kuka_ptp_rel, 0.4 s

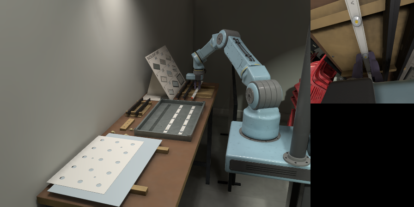R joints 64 60 13 63 -33 68 -158, 414 -562 36, -1 -1 -100, 100 0 -1, 14. Torso joints 529. Base. Camera 138 1160 583, 29 -89 -35, -95 -30 -3

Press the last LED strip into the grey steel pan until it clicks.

PTP_REL {A1 -0.03, A2 -0.35, A3 0.02, A4 0.09, A5 -0.03, A6 0.30, A7 -0.08}
GRIP(0.3)
